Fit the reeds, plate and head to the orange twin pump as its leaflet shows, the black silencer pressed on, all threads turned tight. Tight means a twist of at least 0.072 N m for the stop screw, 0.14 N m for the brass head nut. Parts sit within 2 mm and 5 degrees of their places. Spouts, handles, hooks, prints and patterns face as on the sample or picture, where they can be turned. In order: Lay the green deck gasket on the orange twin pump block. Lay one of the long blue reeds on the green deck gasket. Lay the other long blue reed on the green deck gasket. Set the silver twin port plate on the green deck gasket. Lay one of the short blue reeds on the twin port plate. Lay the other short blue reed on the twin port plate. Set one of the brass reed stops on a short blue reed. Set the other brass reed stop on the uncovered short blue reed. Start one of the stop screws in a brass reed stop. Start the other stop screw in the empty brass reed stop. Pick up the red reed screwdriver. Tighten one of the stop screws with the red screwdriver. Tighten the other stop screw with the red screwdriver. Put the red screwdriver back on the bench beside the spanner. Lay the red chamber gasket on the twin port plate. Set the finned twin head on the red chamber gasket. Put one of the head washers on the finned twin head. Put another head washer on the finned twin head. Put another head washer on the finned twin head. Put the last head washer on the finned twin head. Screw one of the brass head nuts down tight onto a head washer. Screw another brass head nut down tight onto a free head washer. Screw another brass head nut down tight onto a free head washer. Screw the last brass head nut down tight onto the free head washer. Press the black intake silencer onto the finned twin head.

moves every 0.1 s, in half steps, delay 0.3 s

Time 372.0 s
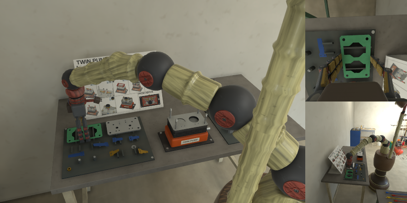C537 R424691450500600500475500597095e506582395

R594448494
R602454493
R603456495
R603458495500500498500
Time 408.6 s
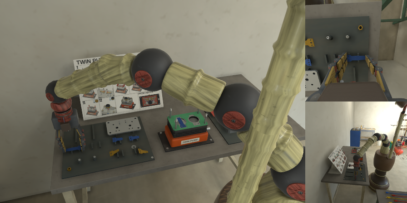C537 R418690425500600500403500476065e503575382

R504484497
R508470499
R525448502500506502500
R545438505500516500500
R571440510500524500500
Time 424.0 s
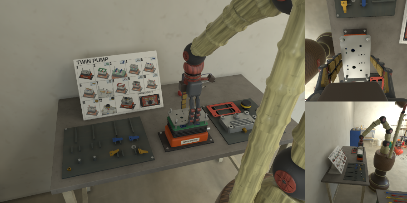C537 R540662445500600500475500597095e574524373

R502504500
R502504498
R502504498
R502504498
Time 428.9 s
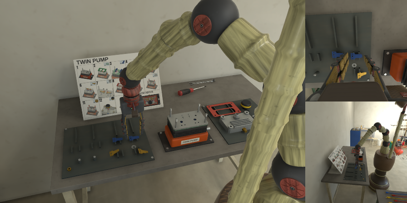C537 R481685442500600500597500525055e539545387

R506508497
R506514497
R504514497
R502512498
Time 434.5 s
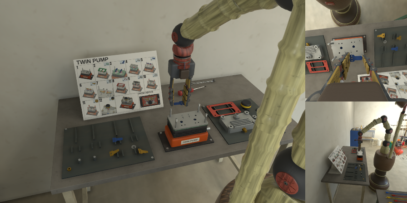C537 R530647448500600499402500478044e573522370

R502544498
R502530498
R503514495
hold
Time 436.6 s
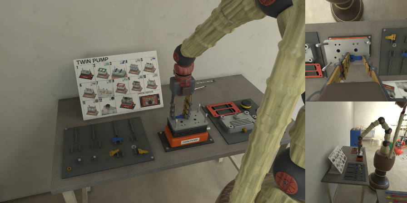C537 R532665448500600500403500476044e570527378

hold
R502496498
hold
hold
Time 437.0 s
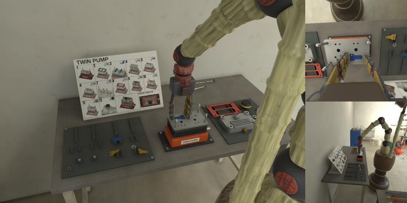C537 R531665448500600500403500476054e570527378

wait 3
R504484497
R504466497
R502440498
R500420498
R489422498500508500500
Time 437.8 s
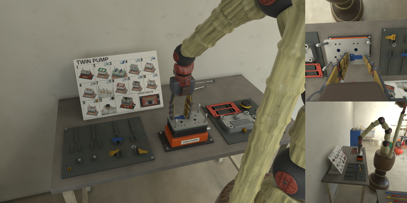C537 R532664448500600500403500476054e570527377

R477436496500520500500
R464460494498540500500
R459478495498556500500
R454492493500566500500
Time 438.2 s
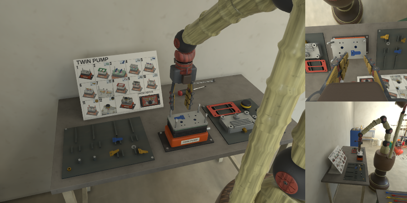C537 R531650448500600500402500478054e573522371

R450498490500568500500
R449504488500568502500
R450510490500568502500
R450514492500566502500
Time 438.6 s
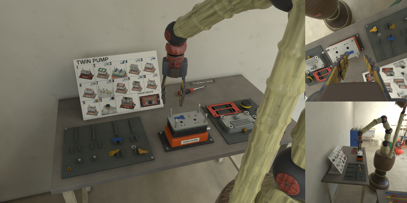C537 R523644447501600500400501509054e570522370

R454520491500566500500
R454524491500568502500
R454526491500568502500
R456526491500568502500
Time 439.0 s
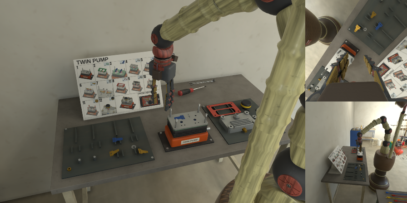C537 R510647445501600500421501562054e565524373

R456526491500568502500
R456528491500568502500
R454528491500566500500
R454526491500566500500
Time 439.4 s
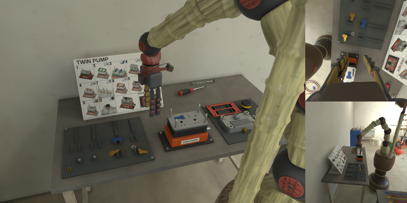C537 R499653444501600500462501592054e558528376

R454526493500568502500
R456526491500568502500
R456526491500568502500
R456526491500568502500
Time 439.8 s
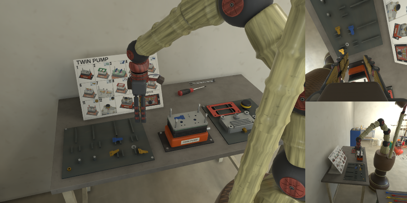C537 R489660442501600499511500599054e550533379

R456526491500568502500
R454528491500566502500
R454526493500566502500
R460530492500568500500
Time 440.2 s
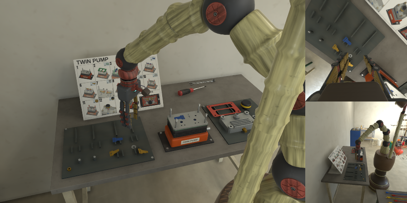C537 R479666441501600499559500581054e543538382

R464532492500564500500
R473538494500546502500
R481542495500526502500
R491538495500512502500
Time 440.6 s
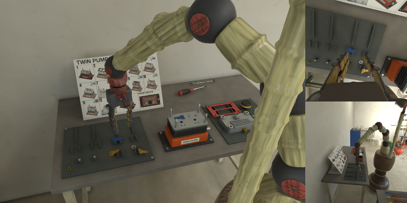C537 R469673440501600499591500542054e535544384

R497528496
R502512498
hold
hold
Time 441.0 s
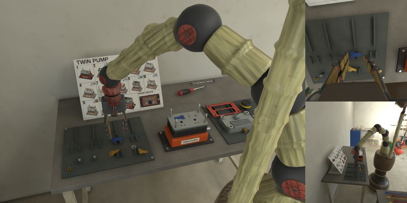C537 R464683439501600499598499519054e530550386

R502496500
hold
R502502500
R502510502
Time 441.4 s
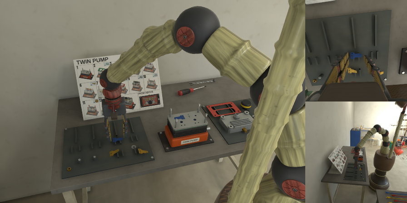C537 R464685439500600499598500519054e529551387

R502516502
R502518500
R502514498
hold
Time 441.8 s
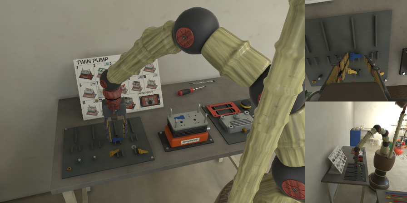C537 R463686439500600499598500519054e529552387

hold
R502494500500500500486
R502496500
hold
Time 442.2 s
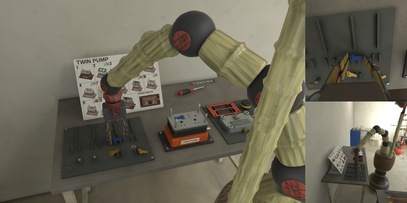C537 R463690439500600499598500519054e528554388

hold
hold
hold
hold
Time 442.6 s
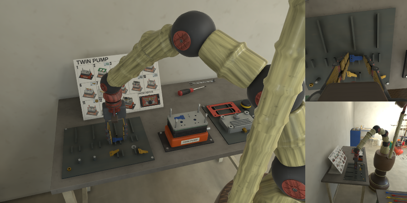C537 R463690439500600499598500519048e528554388

R502496498500500500495
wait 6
R502486498
R503478495500498500500
R502478489498492500500
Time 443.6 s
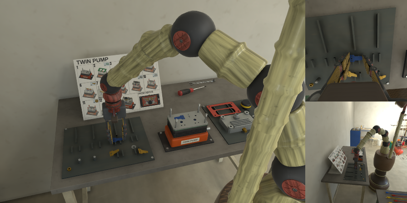C537 R463690439500600499598500519044e527554388

R504486487498488500500
R503492491498492500500
hold
hold
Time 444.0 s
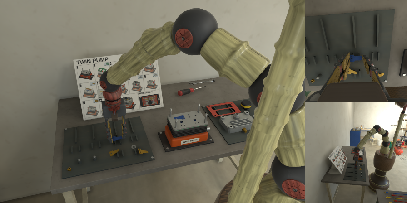C537 R463687438500600498597500523044e528552387

R504502497
R504504497
R504508497500498500500
R502508498
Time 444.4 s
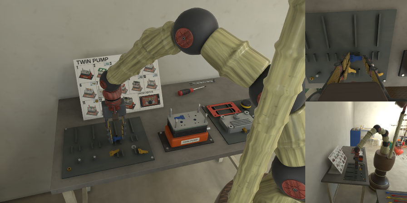C537 R463687438500600498597500525044e529552387

R502508498
R502506498
hold
hold
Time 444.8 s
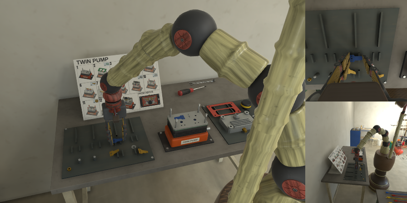C537 R464689437501600497597500526044e528553388

R502498500500500500511
hold
R502496500
hold
hold
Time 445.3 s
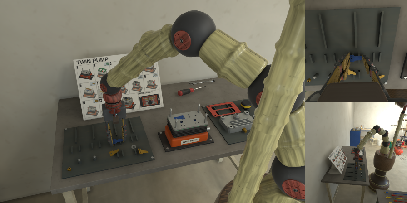C537 R464690437501600498597500526044e527554388

hold
hold
hold
hold
hold
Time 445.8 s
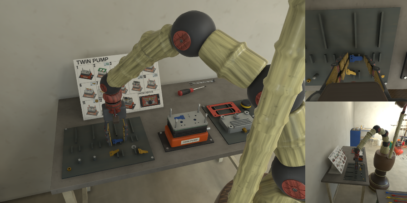C537 R464690437501600498597500526055e527554388

R502486498
R504476497
R504472497502500502500
R503476495504500501500
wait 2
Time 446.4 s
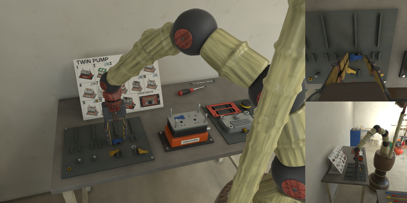C537 R464687437500600498597500526055e528552387

hold
R502496500
hold
hold
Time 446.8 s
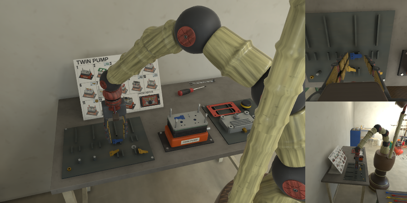C537 R464685437500600500597500526055e529551386

R504494497
hold
hold
hold
R502506500
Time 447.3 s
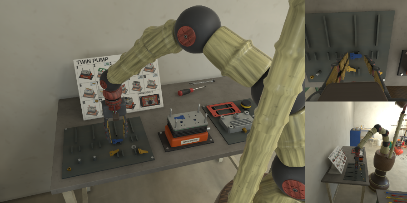C537 R464685437500600499597500526055e529550386

R502514500
R502520498
R502516498
R504508497
hold
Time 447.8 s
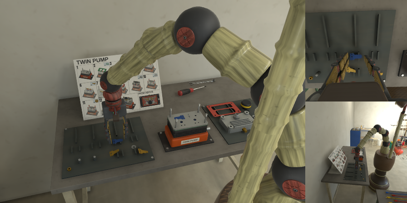C537 R464687437500600499597500526055e529551386

hold
R502496498500500500485
hold
hold
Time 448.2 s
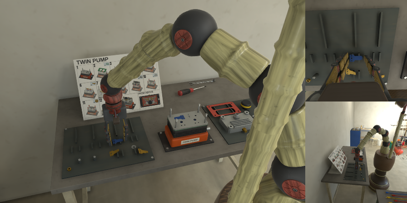C537 R464690437500600499597500526055e528553387

hold
hold
hold
hold
hold
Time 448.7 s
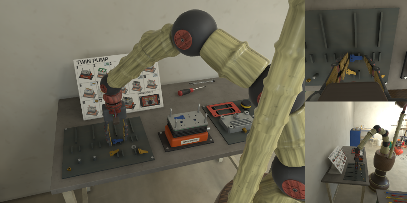C537 R464690437500600499597500526054e528553387

hold
R502496498500500500495
hold
hold
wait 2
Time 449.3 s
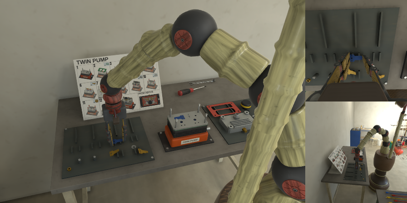C537 R464690437500600499597500526044e528553387

R504484499
R506466501
R519440503
R535422504
R558418509
R579426511
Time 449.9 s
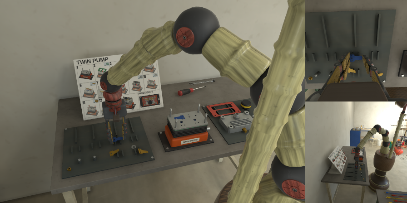C537 R464685437500600499597500526044e529551386

R588432516
R590434515
R590436515
R592436515
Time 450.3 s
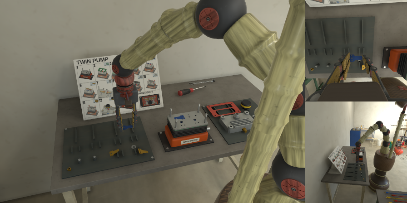C537 R478669440499600500597501526044e540540382

R594438517
R596442516
R600450518
R604462517
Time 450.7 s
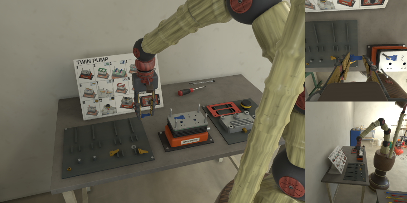C537 R497656443499600499597501526044e555530378

R607474519500502498500
R609484518
R609494518
R604504517
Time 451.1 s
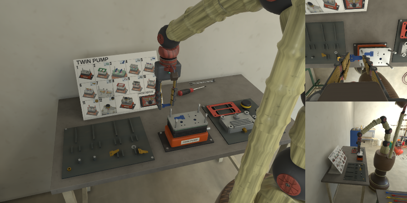C537 R519647447499600499597501526044e568524372

R581520513
R556536509
R531550505
R514554502
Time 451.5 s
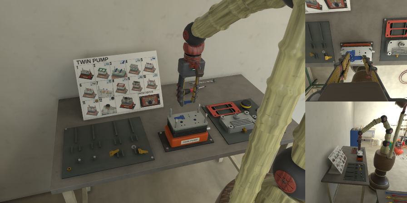C537 R541647451499600499597502525044e577521370

R506544499
R504532497
R504514497
hold
